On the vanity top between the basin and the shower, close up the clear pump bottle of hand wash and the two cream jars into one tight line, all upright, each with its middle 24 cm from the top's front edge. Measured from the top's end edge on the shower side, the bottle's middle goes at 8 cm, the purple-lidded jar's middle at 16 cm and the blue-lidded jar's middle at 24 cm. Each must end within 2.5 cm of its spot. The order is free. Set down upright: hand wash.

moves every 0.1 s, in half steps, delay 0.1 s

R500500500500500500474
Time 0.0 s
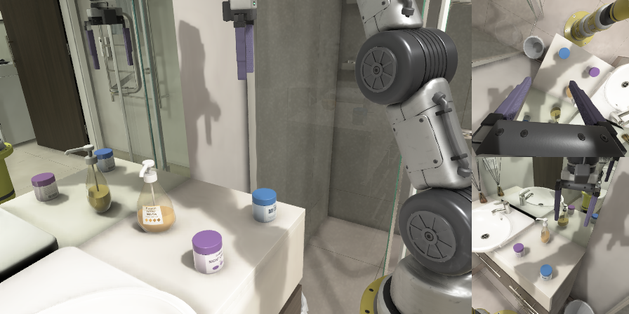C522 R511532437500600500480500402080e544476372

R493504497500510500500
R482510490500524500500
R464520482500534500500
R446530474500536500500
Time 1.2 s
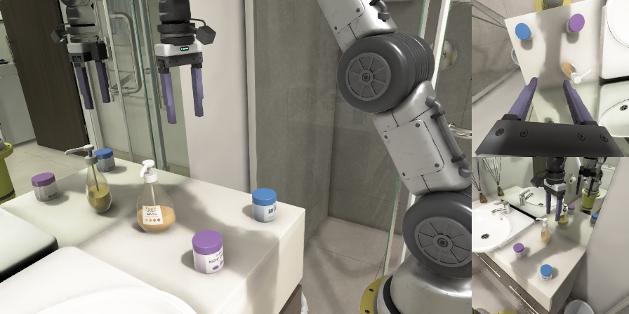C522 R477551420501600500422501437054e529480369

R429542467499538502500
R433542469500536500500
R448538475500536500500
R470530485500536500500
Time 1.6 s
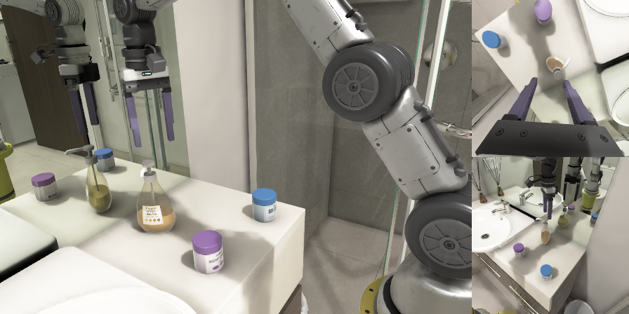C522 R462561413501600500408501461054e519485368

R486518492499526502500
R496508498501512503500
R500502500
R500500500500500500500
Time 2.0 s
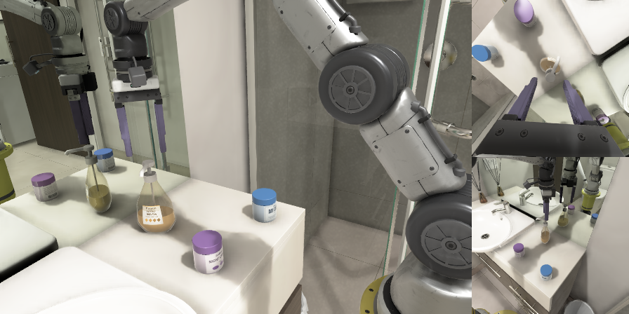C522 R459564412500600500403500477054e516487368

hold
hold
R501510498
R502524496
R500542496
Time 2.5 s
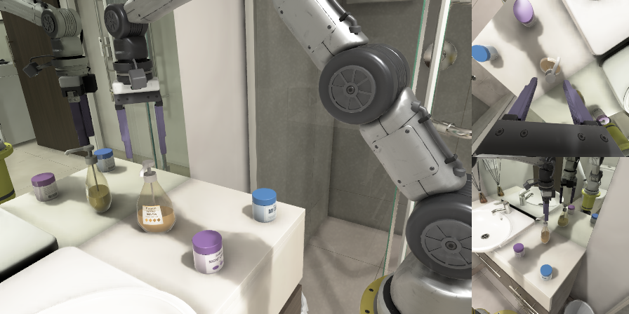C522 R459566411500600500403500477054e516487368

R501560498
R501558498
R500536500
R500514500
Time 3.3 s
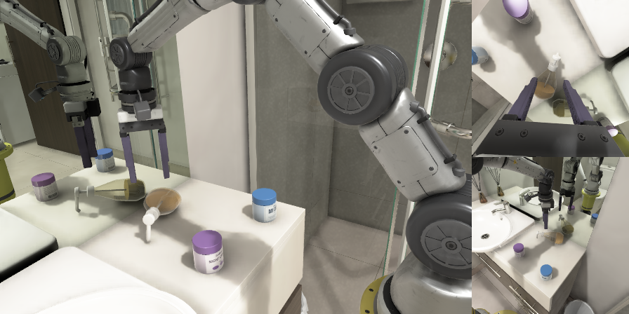C522 R459578411500600500403500476054e514489370

hold
hold
R500514491500514500500
R497530481500528500500
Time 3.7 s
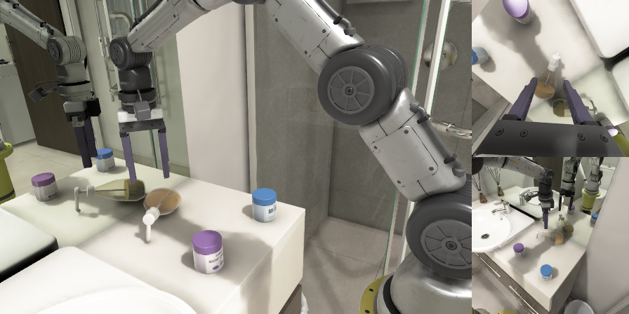C522 R459578411500600500402500478054e514489370

R498538480500534500500
R498536484500532500500
R500522491500520500500
hold
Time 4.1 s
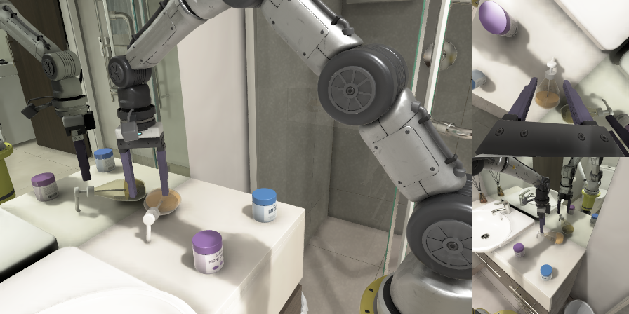C522 R459586407500600500400500501054e512490369

R500502500
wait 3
R500510500
R500524500
R500542500
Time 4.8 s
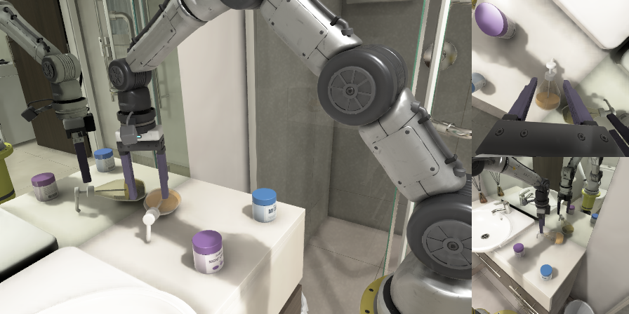C522 R459587407500600500400500502054e512491369

R500552500
R500544500
R500526500500498500472
R500512500
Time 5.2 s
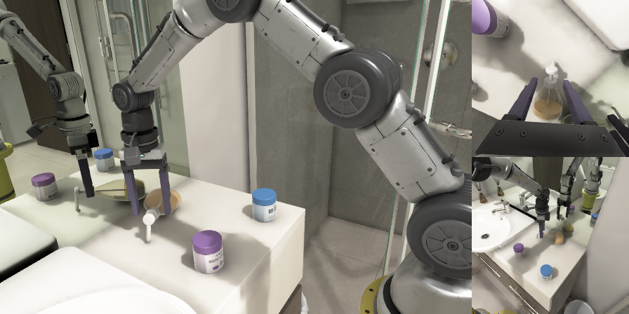C522 R459597407500600500400500502054e509495371

hold
hold
R500500500500500500497
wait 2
R500500500500500500496
R500500500500500500508
R499494502
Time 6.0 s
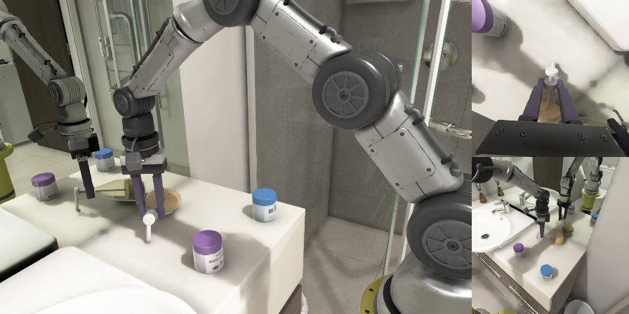C522 R459598407500600500400500501026e508496371

R499484502
R499468506
R500450511
R500440515500500500508
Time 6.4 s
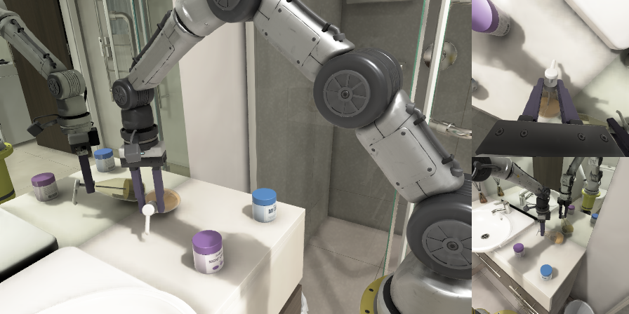C522 R459594408500600500400500501027e509494371

R500440520
R500444526
R501450533
R500462535
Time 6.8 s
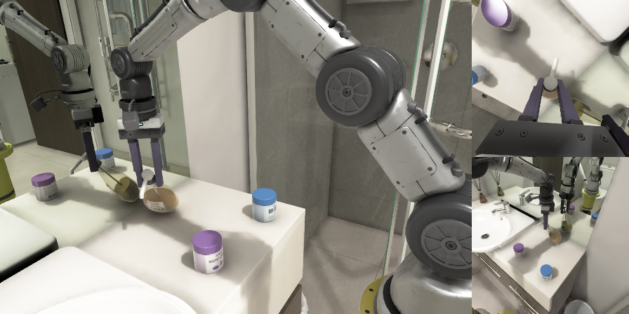C522 R459581413500600500400500501027e512492371

R501480527
R500492515
hold
R499500502
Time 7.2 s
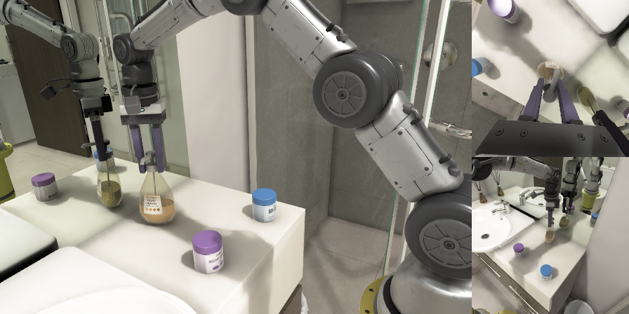C522 R459577417500600500400500501027e513493373

hold
hold
R500498500500500500490
R500494500
R500486500
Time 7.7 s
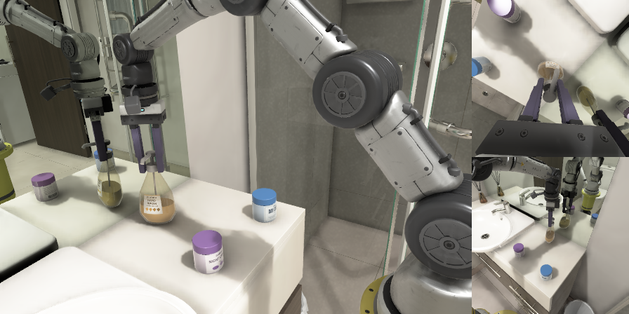C522 R459577418500600500400500501026e513493374

R500478500
R500474500
R500474500
R500482500
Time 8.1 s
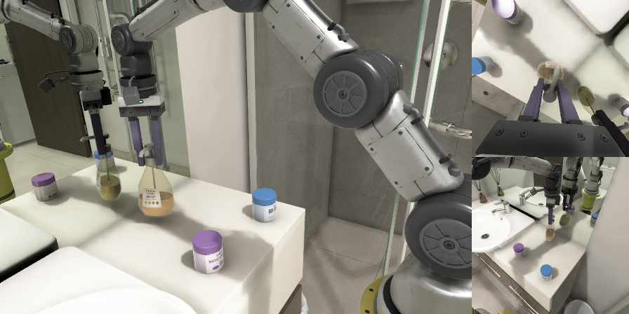C522 R459572418500600500400500501026e513492373

hold
hold
hold
R504500502502496501500
R508498508502488501500
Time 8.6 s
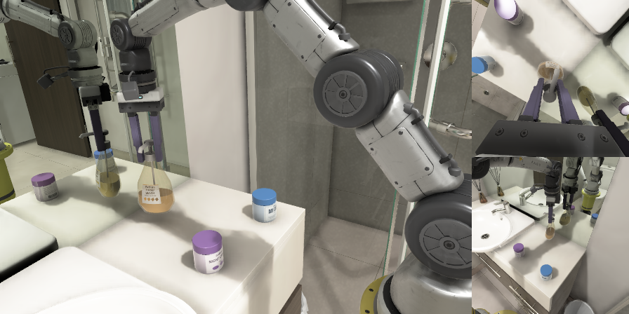C522 R459571418500600500400500501026e514491373

R517498516502480501500
R528498525502472501500
R539498535504468500500
R549498543504468500500
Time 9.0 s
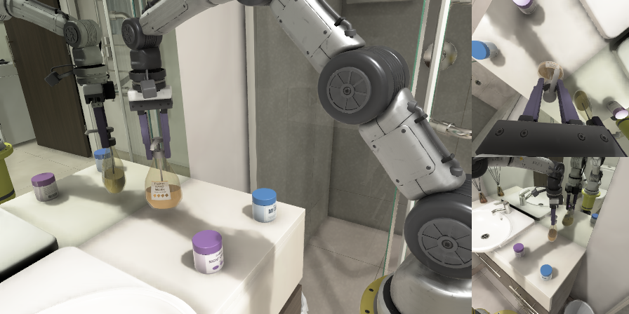C522 R464571422499600502401500484026e516490374

R551498548504468500500
R553500549504468500500
R554504547504468502500
R550508546504470502500
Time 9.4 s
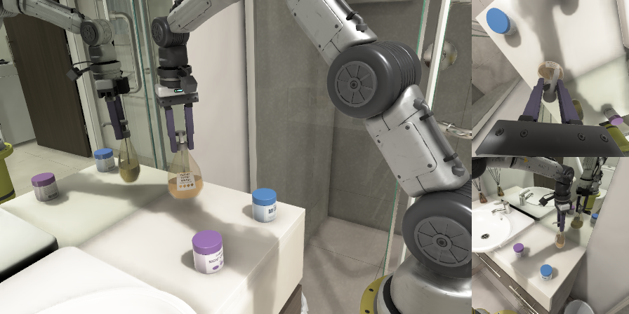C522 R475571433498600505408500460026e522488377

R543516541504470502500
R536524533504470502500
R522526519502478501500
R508520506502486501500
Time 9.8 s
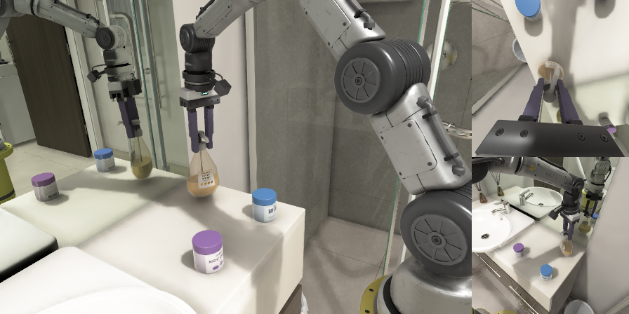C522 R484575441495600506420500440026e528488381

R501514503
R500510500
R500508500
R500506500500500500528
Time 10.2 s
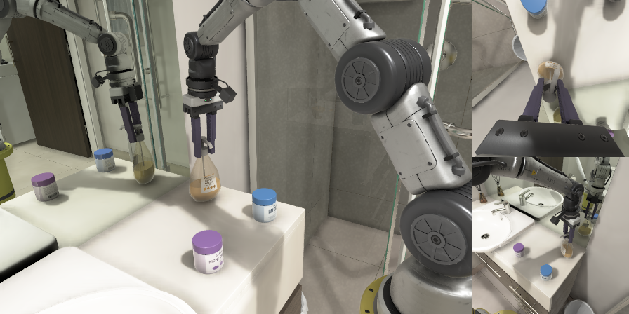C522 R485578441495600507422500437026e528489382

hold
hold
hold
hold
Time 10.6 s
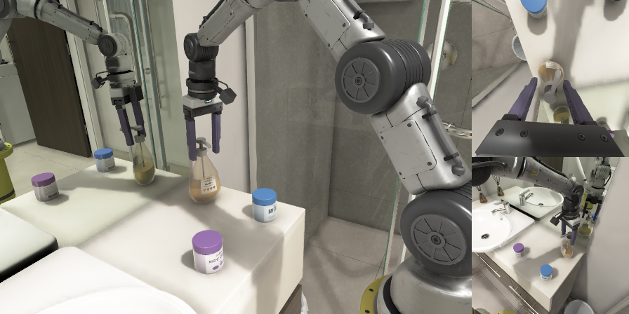C522 R485579441495600507422500437054e528489382

hold
hold
R500486500
R501472498
R502458496500502500500
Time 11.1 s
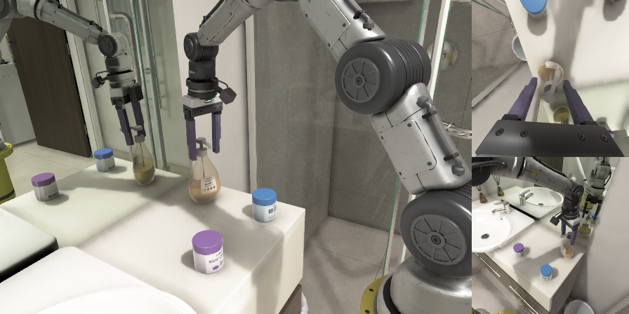C522 R485578441495600507422500437054e528489382

R507454490498506499526
R523472473498510499500
R541498455496514498500
R559524445496518498500
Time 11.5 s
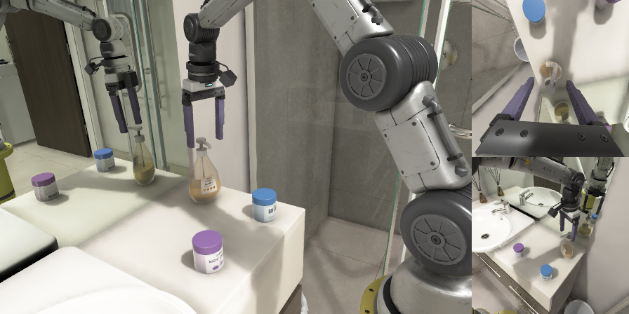C522 R487570438495600506420500440074e531484378

R569542441495520496500
R577548444495520496500
R582550453494520498500
R579550464494520498500
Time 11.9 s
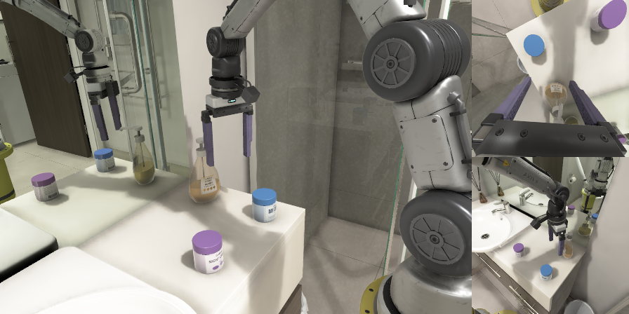C522 R502577426498600504412500453080e538478371

R571548472496518498500
R549538482496514498500
R527526492496512498500
R512514498
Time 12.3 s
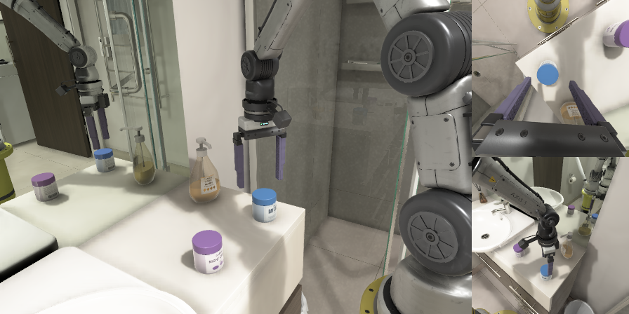C522 R517588419499600501406499465080e543477370

hold
hold
hold
R498514499
R498532499
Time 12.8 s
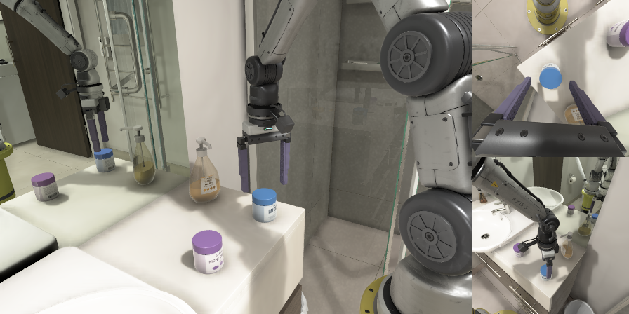C522 R518589419500600500405500468080e544478371

R500552500e482516531
R500560500
R500546500
R500524500500500500460
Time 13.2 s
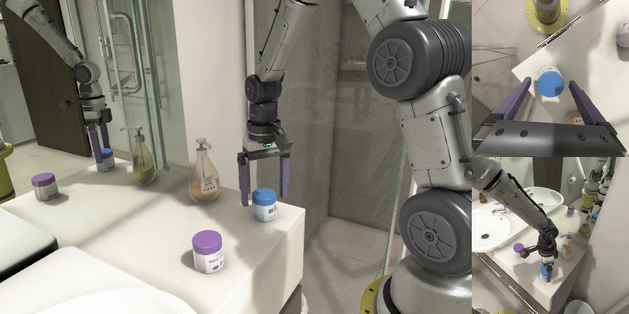C522 R518600419500600500405500468080e540481377

R500510500500500500460
R500504500500500500460
R500500500500500500460
R500500500500500500490
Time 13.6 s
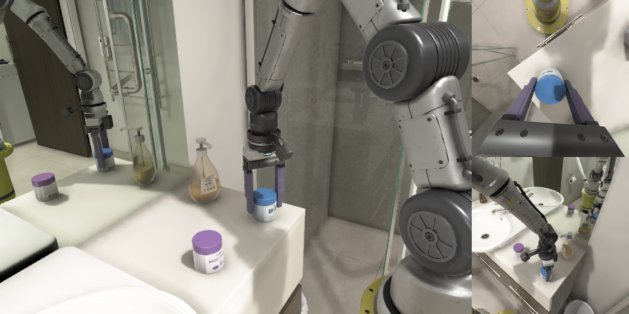C522 R518603419500600500405500468053e539483379

R500500500500500500490
R500498500500500500490
R500488500
R499474502
R499464502
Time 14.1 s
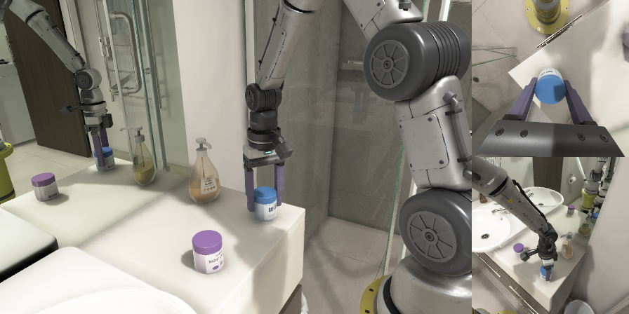C522 R518601419500600500405500468053e540482379

R500462500
R501474498
hold
R500500500
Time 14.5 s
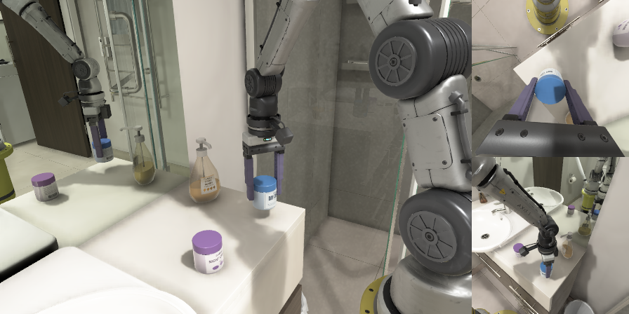C522 R518595419500600500405500468053e542479375

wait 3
R488494497500506500500
R474488495500510500500
R447490492502514501500
R423494486500516500500
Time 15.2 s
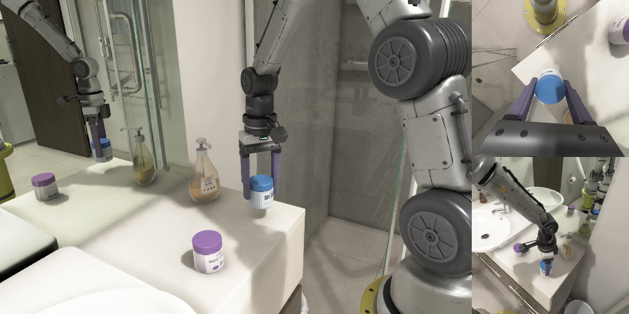C522 R515594418500600500404500472053e540479374

R408498482500518500500
R399498482500520500500
R397500481499522502500
R397500481499522502500
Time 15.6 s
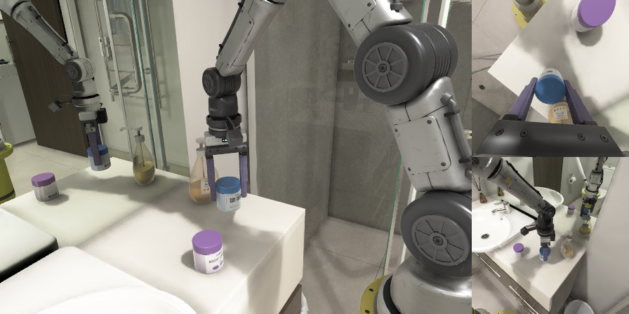C522 R496593415501600500401501485053e530482373

R397502481500520500500
R400504480500520500500
R407514483501518503500
R420524487501516503500
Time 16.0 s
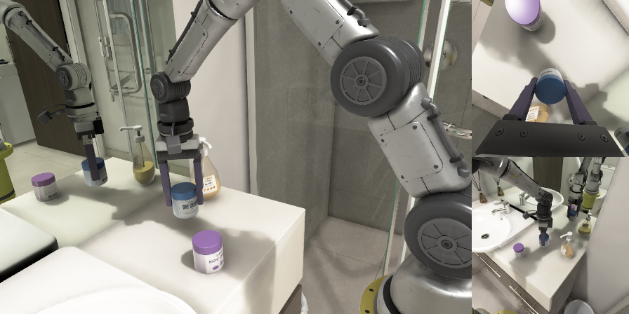C522 R473594411501600500400501501053e517489372

R449534491499512502500
R478536495499508502500
R493528497
R498516499
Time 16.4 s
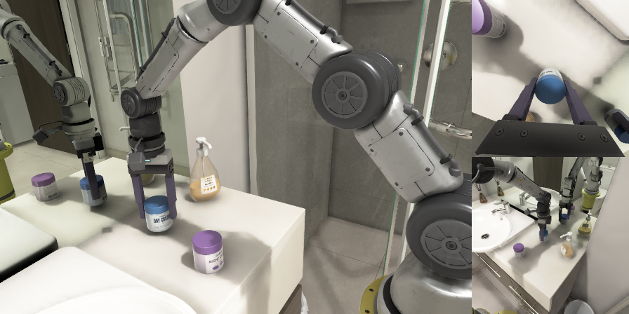C522 R461600408500600500401500511053e509496373

R499508502
R502506501500500500527
hold
hold
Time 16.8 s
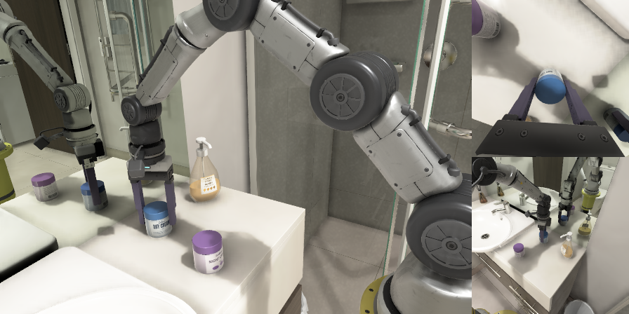C522 R461603408500600500401500511054e508497373

hold
hold
hold
R500486500
R500468500
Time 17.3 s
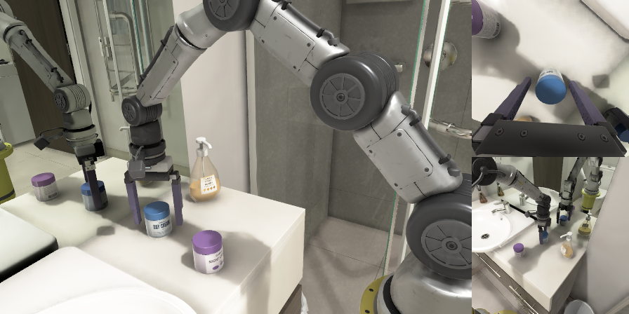C522 R461603408500600500401500511080e508497373

R500446500500502500500
R501432498501506498500
R512436488500510500500
R527450473500514500500
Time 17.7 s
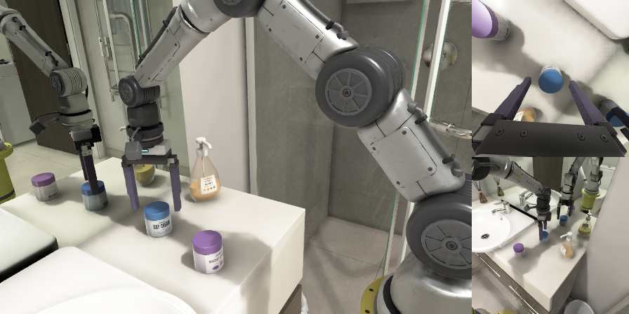C522 R461592408500600500401500513080e511492371

R547470453500518500500
R563486436498518499500
R572500429498520499500
R574508425500520500500
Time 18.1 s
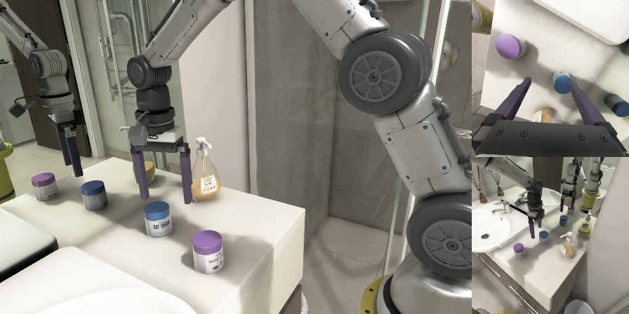C522 R471585398500600500403500525080e521482363

R571514428500520500500
R564516438499518497500
R545516456499514497500
R524516475500510500500
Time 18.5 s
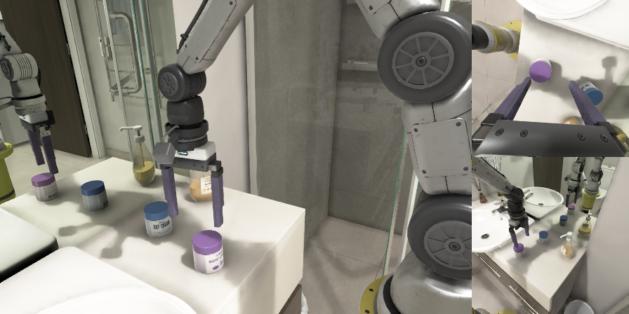C522 R486587383500600500408500540080e531475354

R509510489500506500500
hold
hold
hold
